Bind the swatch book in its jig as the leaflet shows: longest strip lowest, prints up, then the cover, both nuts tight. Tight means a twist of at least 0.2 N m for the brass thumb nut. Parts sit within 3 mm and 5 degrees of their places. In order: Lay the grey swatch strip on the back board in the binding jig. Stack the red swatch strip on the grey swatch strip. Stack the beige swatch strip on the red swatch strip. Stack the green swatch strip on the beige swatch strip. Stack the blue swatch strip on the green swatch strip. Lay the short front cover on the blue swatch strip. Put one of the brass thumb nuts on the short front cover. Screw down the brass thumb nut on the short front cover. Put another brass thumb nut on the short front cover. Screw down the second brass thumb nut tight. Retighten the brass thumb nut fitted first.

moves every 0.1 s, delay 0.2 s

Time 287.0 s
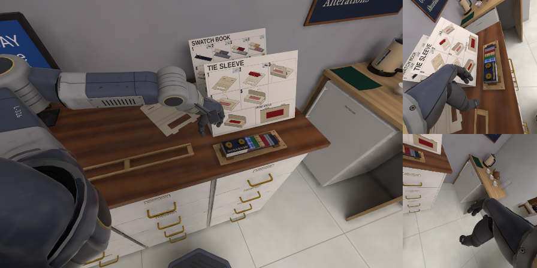C550 R624589242500600500551500586063t515508624i524585625m506586625r490540566l479539560e589539287 L506605348500600500428500430050t515486625i524421626m507421626r490460566l478461560e408547320 E521550

done
